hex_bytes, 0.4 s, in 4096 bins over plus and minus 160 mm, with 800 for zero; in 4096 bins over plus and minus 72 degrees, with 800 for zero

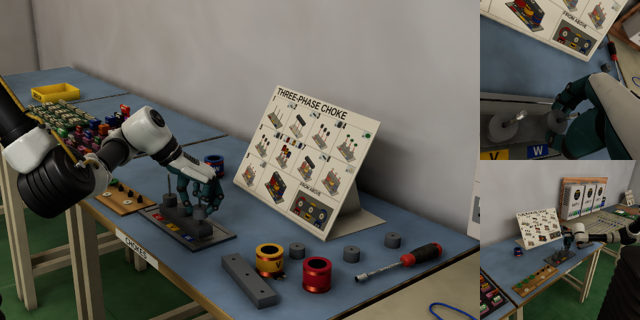R -97 593 1274, 1 100 -2, 99 -1 11, 25, tips 15 27 124, 23 68 125, 6 67 125, -10 43 56, -22 42 51. Base. Camera 663, 0 35 94, 100 1 0

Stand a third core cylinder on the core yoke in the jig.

8067FE8C4800800800E3A800800800800800800800800800800800800800800800800800800
